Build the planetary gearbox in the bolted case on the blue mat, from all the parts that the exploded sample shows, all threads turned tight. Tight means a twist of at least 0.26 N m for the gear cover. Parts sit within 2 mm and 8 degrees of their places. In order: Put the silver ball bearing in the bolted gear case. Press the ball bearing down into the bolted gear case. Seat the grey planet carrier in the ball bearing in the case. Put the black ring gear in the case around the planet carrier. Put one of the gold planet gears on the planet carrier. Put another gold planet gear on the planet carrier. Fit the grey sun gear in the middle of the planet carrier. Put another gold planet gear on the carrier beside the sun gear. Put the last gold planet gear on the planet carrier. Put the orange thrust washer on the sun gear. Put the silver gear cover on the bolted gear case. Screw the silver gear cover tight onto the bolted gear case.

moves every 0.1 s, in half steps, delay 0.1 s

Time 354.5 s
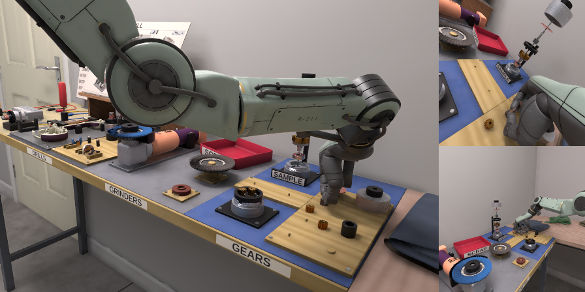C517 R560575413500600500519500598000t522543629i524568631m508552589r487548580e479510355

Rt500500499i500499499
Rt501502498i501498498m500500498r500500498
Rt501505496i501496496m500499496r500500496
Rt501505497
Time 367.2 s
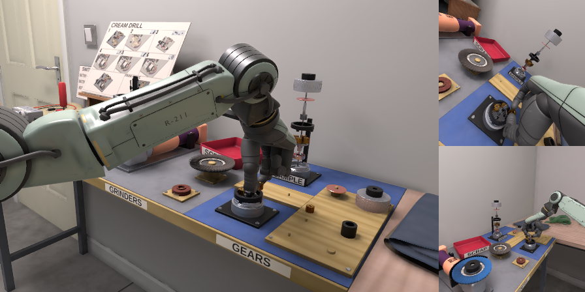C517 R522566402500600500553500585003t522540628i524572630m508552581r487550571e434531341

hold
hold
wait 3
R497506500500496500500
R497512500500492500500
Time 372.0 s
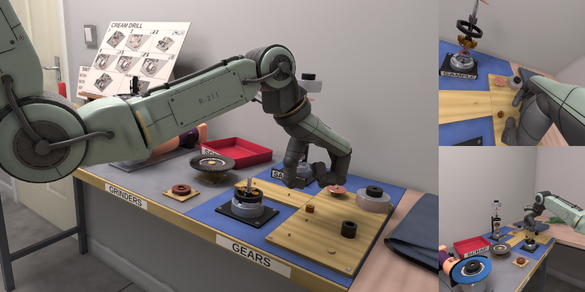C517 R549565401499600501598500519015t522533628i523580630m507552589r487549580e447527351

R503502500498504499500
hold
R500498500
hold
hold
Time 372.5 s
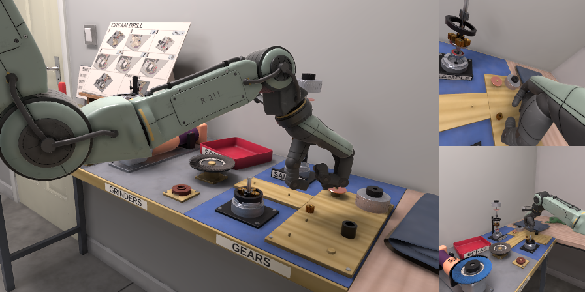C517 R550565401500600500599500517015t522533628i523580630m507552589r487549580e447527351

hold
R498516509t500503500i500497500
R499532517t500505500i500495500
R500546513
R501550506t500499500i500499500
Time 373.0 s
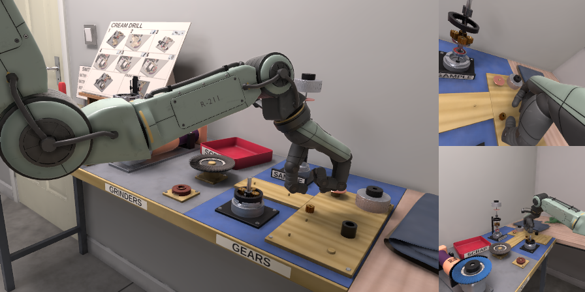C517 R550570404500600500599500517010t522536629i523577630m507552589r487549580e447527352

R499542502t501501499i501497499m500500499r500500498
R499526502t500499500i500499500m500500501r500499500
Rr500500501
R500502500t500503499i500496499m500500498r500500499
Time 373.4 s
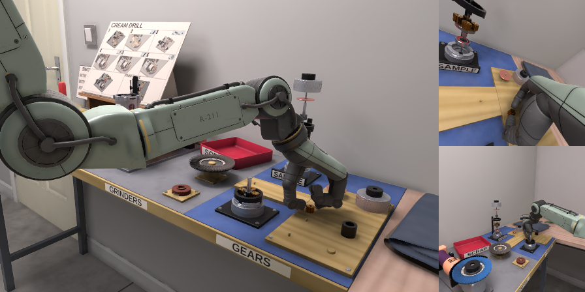C517 R550578404500600500599500517008t522536628i524575630m508552589r487548579e446527351

Rt500499500i499500500m500501500r500501500
Rt501503499i501497499m500501499r500500499
R498500499t500500501i500499501m500500502r500500501
Rt500503501i500496501m500500501
Rt500503501i500496501
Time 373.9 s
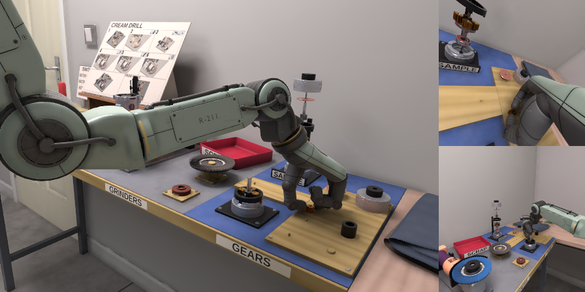C517 R550578404500600500599500517006t522538628i524573630m508552589r487548579e446527351

Rt500504500i501495500
Rt500501499i500498498
Rt500502498m500500497r500500497
Ri500498498m500500496r500500496
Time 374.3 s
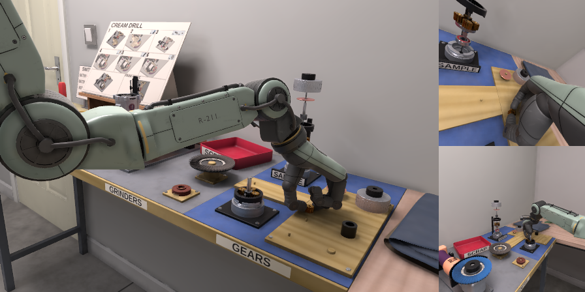C517 R550578404500600500599500517004t522539629i524571631m508552589r487549579e446527351

Rt501504499i501496499
Rm500500496r500500497
Rm500500496r500500497
R500498500
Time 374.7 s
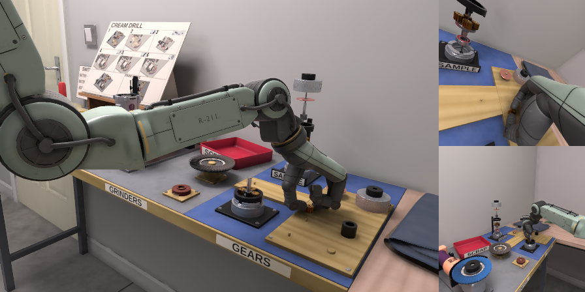C517 R550578404500600500599500517003t522539629i524571631m508552584r487549575e446527351

R500492500m500500497r500501497
R500484500
R502472501
R502460501
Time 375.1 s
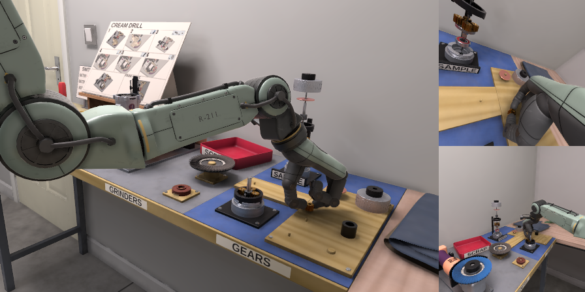C517 R550576404500600500599500517003t522539629i525571631m508552581r487550572e447527351

R500442500500506500500
R496426499500512500500
R483416499499522502500
R464418497499532502500
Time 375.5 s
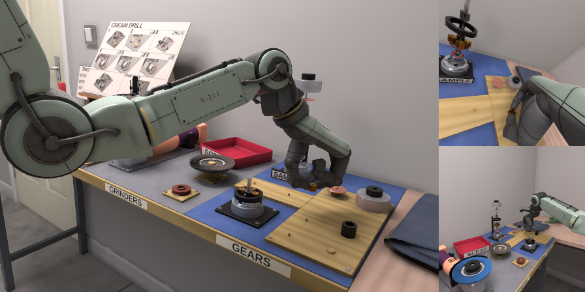C517 R549562404500600500599499511003t522539629i525571631m508552580r487550571e448526353

R437442492500534500500
R414470489499534502500
R402490488499534502500
R404504489499536502500
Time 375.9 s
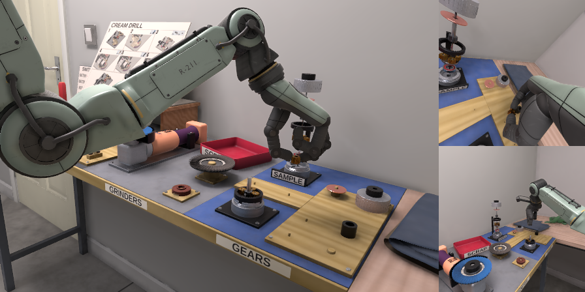C517 R534551402501600501599499485003t522539629i525571631m508552580r487550571e439529353

R412528491499534502500
R427548492499532502500
R454556494497528503500
R480554496497522503500
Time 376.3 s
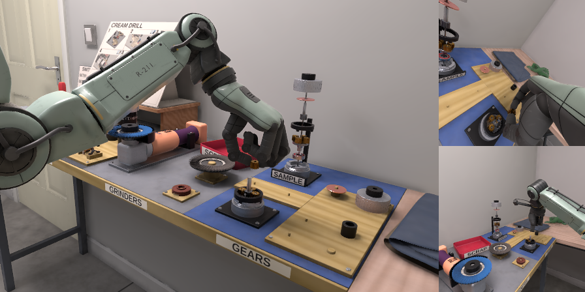C517 R516558400501600500592499461003t522539629i525571631m508552580r487550571e431531349

R493544499500514503500
R497530500502508501500
R498512499500504500500
hold
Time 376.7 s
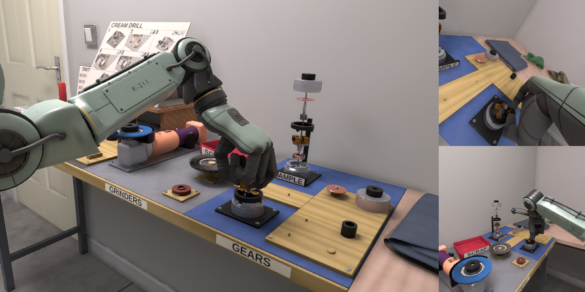C517 R515566400500600500588500452003t523539629i525571631m508552580r487550571e430531349

R500500500
hold
hold
hold
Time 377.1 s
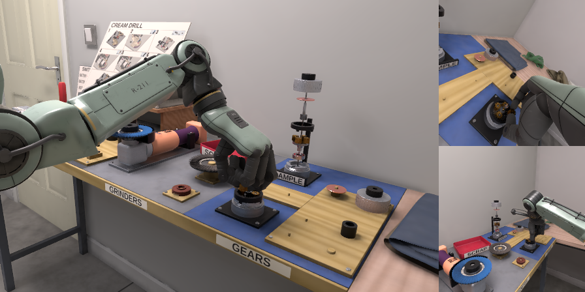C517 R515566400500600500587500452003t523539629i525571631m508552580r487550571e430531349

hold
R500504500
R502510501
R502512501
R502508501
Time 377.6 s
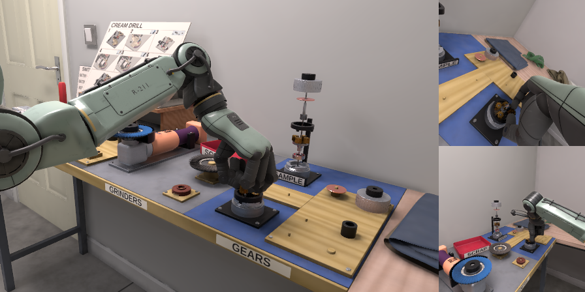C517 R515568400500600500588500452003t523539629i525571631m508552580r487550571e430531349

R500504500
R499502502
R500502503
hold
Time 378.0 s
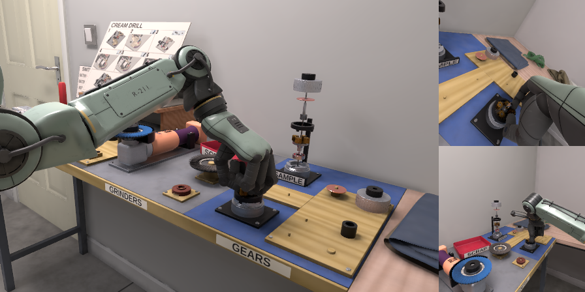C517 R515568400500600500588500452003t522539629i525571631m508552580r487550571e430531349

R503500503
hold
R502502501
hold
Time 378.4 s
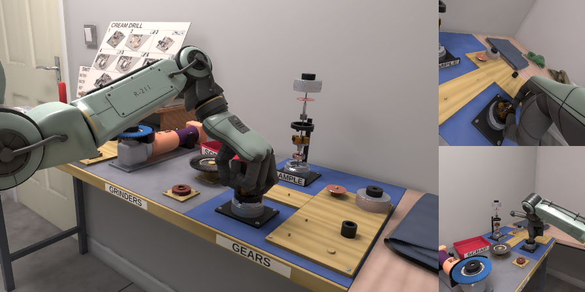C517 R516569401500600500587500452003t522539629i525571631m508552580r487550571e431531349

hold
hold
R500502500t500502499i500498499
Rt501500500i500499500
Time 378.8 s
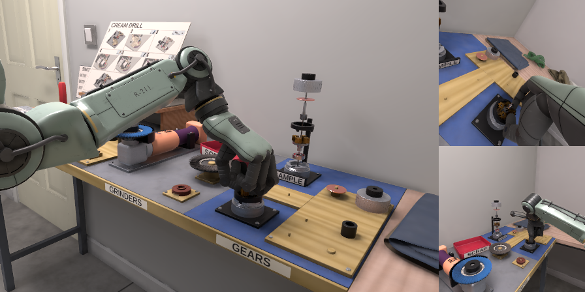C517 R516569401500600500587500452003t522539629i524571631m508552580r487550571e431531349

R500502500t500499500i500501500
Rt500499500
Rt500499500i500502500
R500500500t500499500i500502500
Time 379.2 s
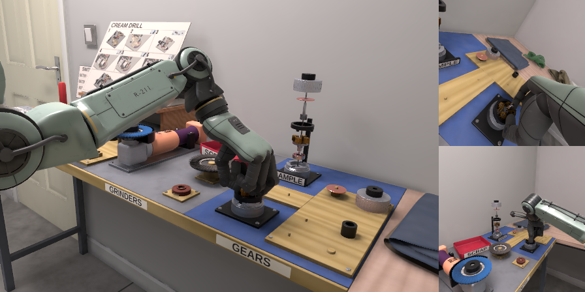C517 R516569401500600500587500452006t523538629i524572631m508552580r487550571e431531349

R500492500t500495500i499506500
R500482500t500493500i499510500m500500504r500499504
R498476499t500495500i499507500m500500507r500499506
R497476495t499499500i499503500m500500507r500499506
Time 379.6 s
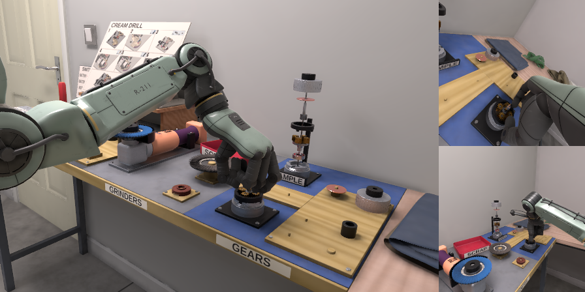C517 R515566401500600500587500452016t523532629i523580631m508552584r487549575e431531350

R497482495t500501500m500500505r500500504
R497488495r500500503
R498494496
hold
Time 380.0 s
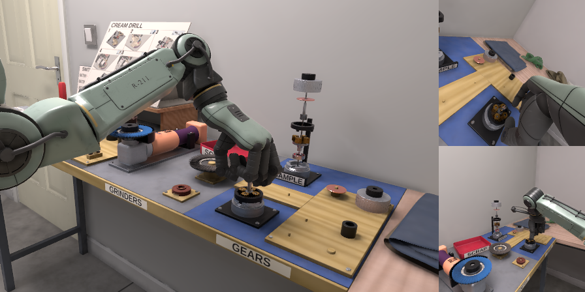C517 R515563400500600500587500452015t522533629i523580631m508552589r487548579e431531349

Rm500500501
hold
R502498501t500498500i500502500
R512486504500496500500t500494500i500505500
R524476509500490500500t499491500i499508499
R545478518500480500500t499492501i499507500
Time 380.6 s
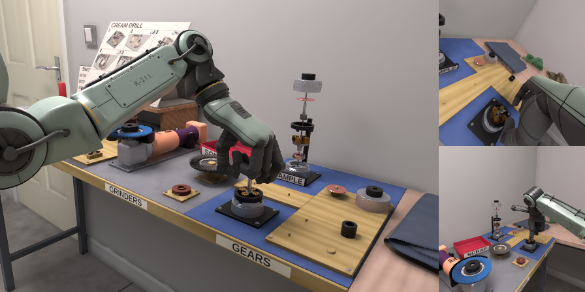C517 R517560401500600500589500455022t522528629i523585631m508552590r487548580e433530351

R562488525500470500500t499495500
R568494527500466500500i500502500
R570498528500464500500
R570500528501464498500
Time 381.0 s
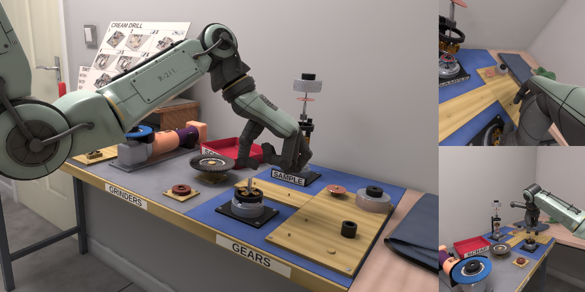C517 R532558406499600499598501478029t521523629i522589630m508552590r487548580e441528355

R568500527501466498500
R568500527501466498500
R570500528501464498500
R570500528501464498500
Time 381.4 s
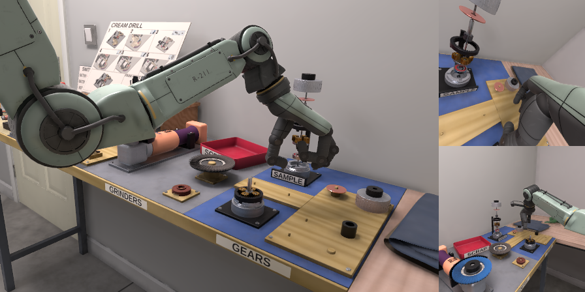C517 R547558413499600499600501505029t521523629i522590630m508552590r487548580e450524359

R570500528501466498500
R570500528501466498500
R570502528503464500500
R567512526503464500500
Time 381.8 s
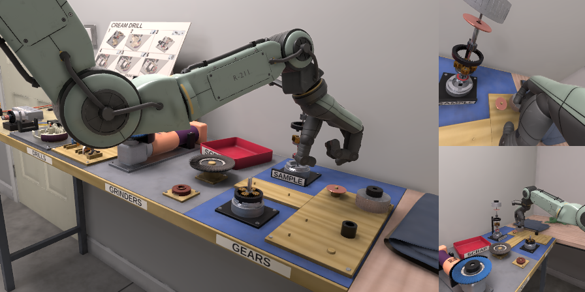C517 R563559419499600499595501532029t521523629i522590630m508552590r487548580e464518362

R559524522501466498500
R537532515501474498500
R518532507503482497500
R503520503503490497500
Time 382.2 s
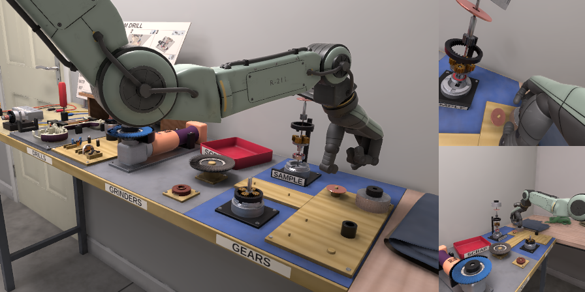C517 R572565422500600499586501550029t521523629i522590630m508552590r487548580e472512363

hold
hold
R500502500
hold
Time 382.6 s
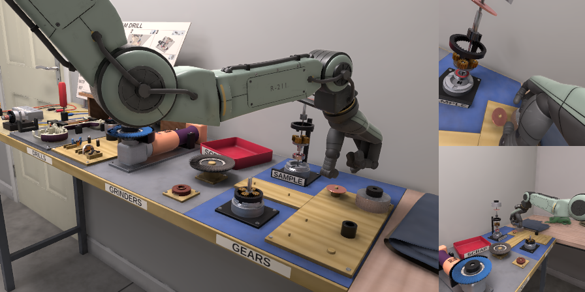C517 R572565422501600500586500552029t521523629i522590630m508552590r487548580e472513363

hold
hold
R492512507i500499500
R487524513t500503500i500496499m500500498r500500499
R488536511t500501500i500499500m500501500r499500500
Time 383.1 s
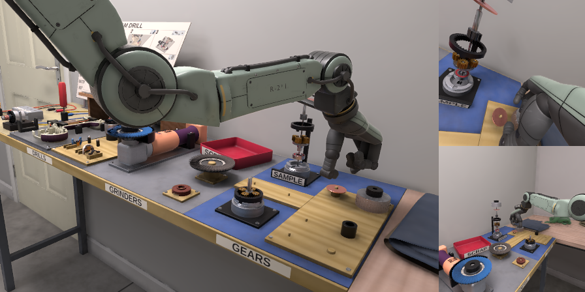C517 R571567423500600500586500551029t521523629i522589630m508552590r487548580e471513363

R494540508t500504499i500496499m500500498r500500498
R496534505t501500500i500501501m500500501r500500501
R499520502
R498510499r500500501
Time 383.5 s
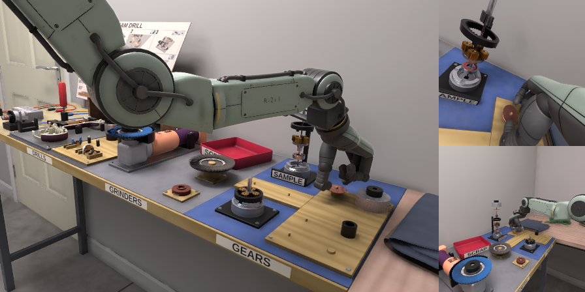C517 R570575425500600500586500551025t522525629i522587630m508552589r487548579e471513364

Rt500499500i500501500
hold
hold
Rt500504500i500496500
Rt500505500i501495500
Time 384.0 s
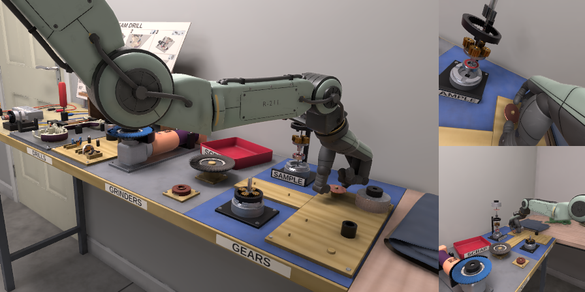C517 R569576425501600500586500551027t522524629i522588631m508552589r486548580e470513364

Rt500505500i501495500
Rt500503500i501495500
Rt500498500i500499500
Rt500500499i500498499m500500499r500500499
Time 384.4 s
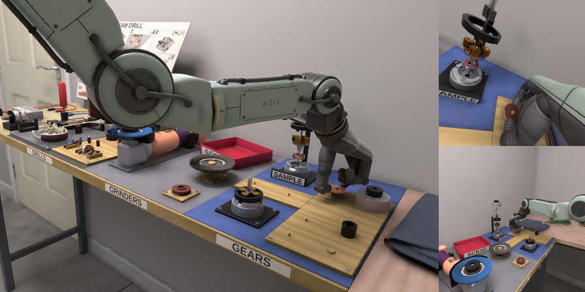C517 R569575425501600500586499551020t522529629i523583631m508552589r486548580e470513364

Rt500501499i500497499m500500497r500500497
R500500500t500502499i500497499m500500496r500500496
Rt500503499i500496499m500500496
Ri501496499m500500496r500500497
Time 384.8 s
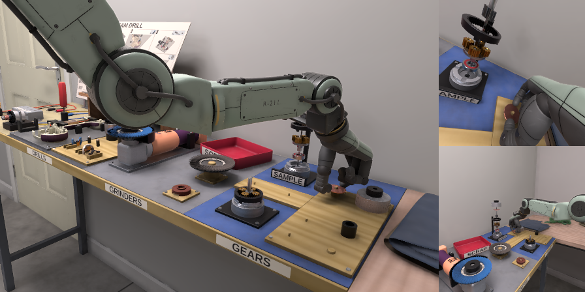C517 R570575425501600500586500551019t522529628i523582630m508552586r487549576e470513364

Rt500503499m500500496r500501497
hold
R500494500r500501498
R500484500
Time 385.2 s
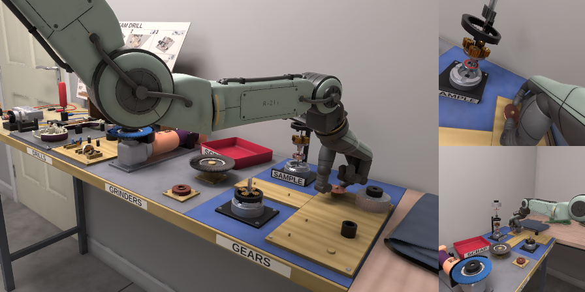C517 R569575425501600500586500551019t522529629i523582630m508552582r486549573e470513364

R500472500
R498464499499502502500
R490456497500506503500
R476444491500508500500
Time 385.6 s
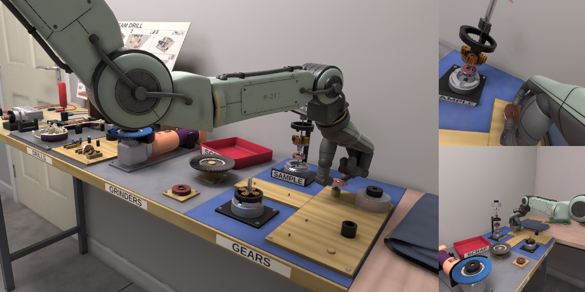C517 R569569424500600500586500550019t522530629i523582631m508552582r486550572e470514363

R454448481500510500500
R430464472500510500500
R414484466499510502500
R408496464499512502500
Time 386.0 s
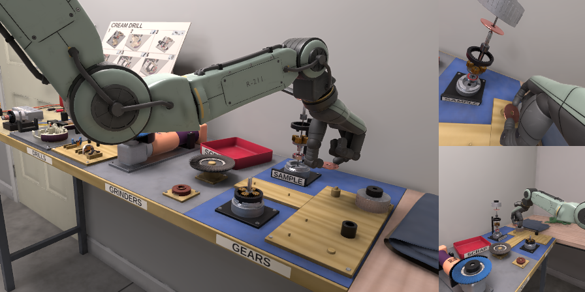C517 R557559420501600500590499544019t522530629i523582631m508552582r486550572e457522358

R408500464499512502500
R411502464499510502500
R411502464499510502500
R411502464499512502500
